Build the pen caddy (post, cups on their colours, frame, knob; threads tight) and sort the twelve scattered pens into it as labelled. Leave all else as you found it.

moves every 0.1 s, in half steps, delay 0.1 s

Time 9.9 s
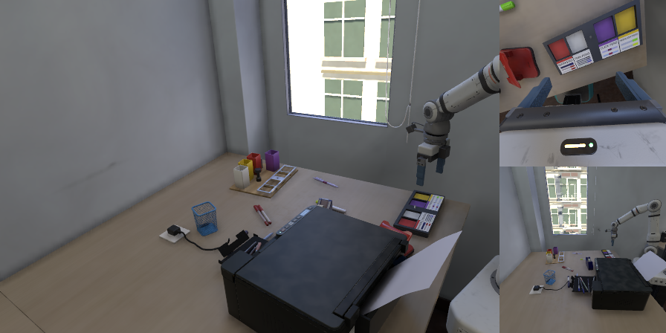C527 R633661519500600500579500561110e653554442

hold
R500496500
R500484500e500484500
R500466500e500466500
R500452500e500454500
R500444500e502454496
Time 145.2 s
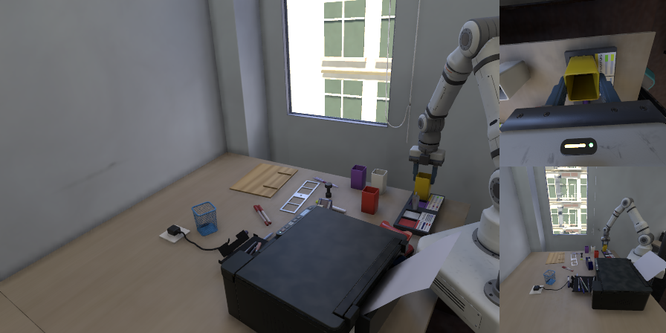C527 R645684554499600499581500441050e647548501

R500508498
R500500500
hold
R500498500
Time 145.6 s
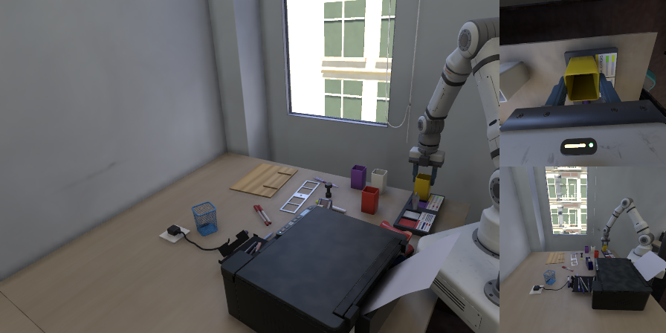C527 R645685554500600500581500441050e646549502

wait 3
R500500502
R500498504
hold
R500498504502500500512
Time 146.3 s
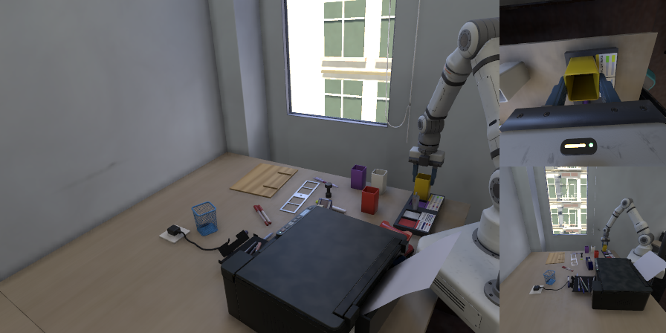C527 R644685554499600499581500441050e646549502

R500500502
hold
hold
hold
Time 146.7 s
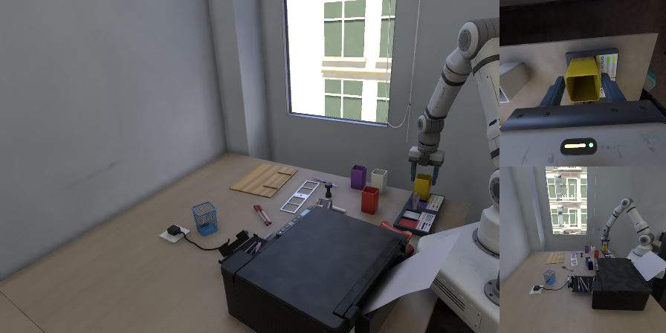C527 R644685555499600500581500441062e646549502

hold
R500478500
R500458500500502500503
R498440500500504500500
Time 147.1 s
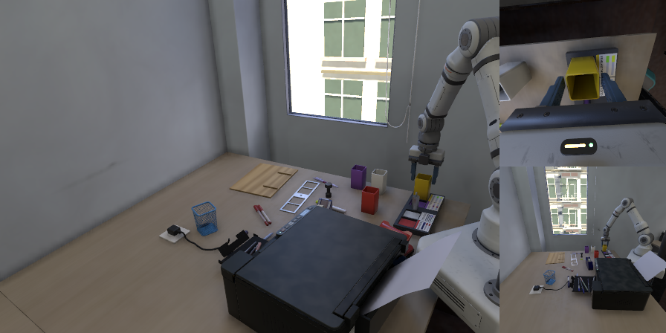C527 R644682555499600500581500441062e646548501

R492436504500510500500
R467436522500528500500
R440442539500550500500
R417458557498568500500
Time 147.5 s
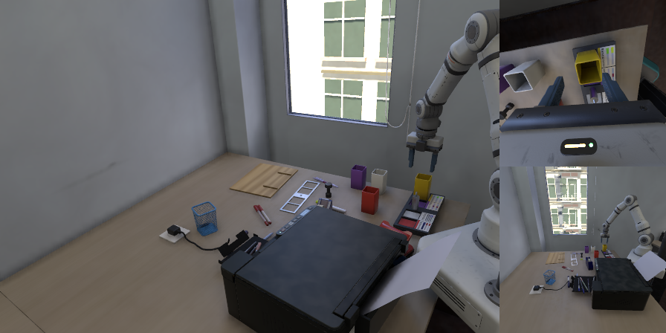C527 R640669557499600500572501431065e646543494

R406474565498580500500
R402488568500586500500
R402494568500590500500
R404496568500592500500
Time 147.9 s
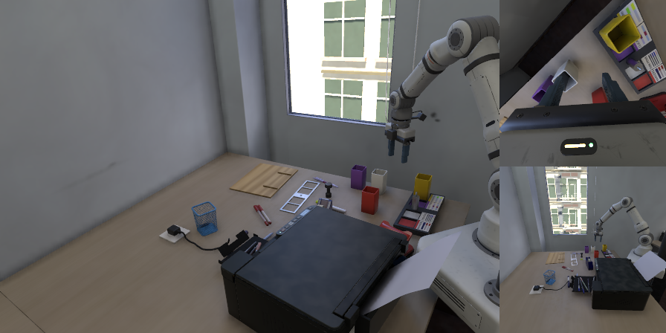C527 R622665570500600500524500403065e637547498

R402498568500592500500
R400508568502586500500
R404520566502578500500
R429540550502560502500
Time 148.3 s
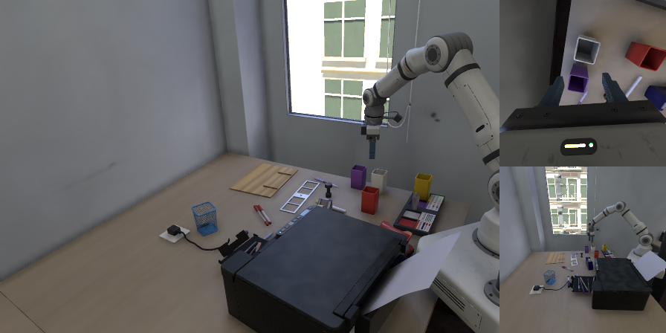C527 R602665584501600499464500407065e627557507

R456554531502542502500
R483554513502522500500
R494542504500508500500
R500522500
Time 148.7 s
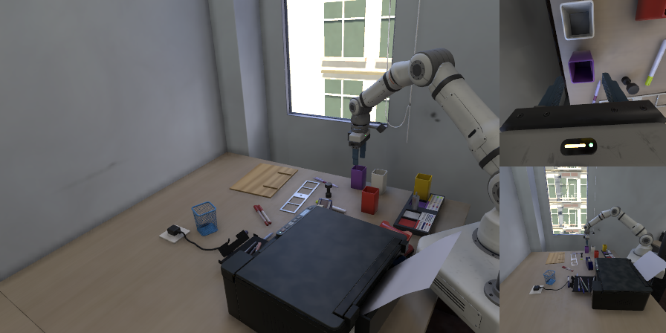C527 R593675590501600500441500419065e621568515

hold
hold
hold
hold
R502516500
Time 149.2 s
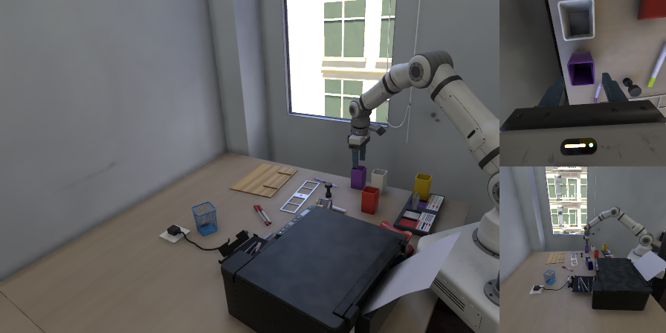C527 R594677590501600499441500419065e620569516

R502532500502498502500
R502546502
R502544502
R500536500
